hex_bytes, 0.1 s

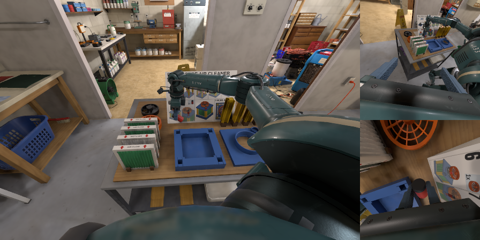R -21 440 537, -3 100 -4, 8 5 100, 31. L -433 85 -65, 44 52 73, 86 -1 -51, 110. Base. Head -36 41. Camera 549, 0 66 75, 100 0 0

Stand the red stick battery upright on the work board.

83F7F37F77EE8EA837FFF800800800800800800000800800800800800
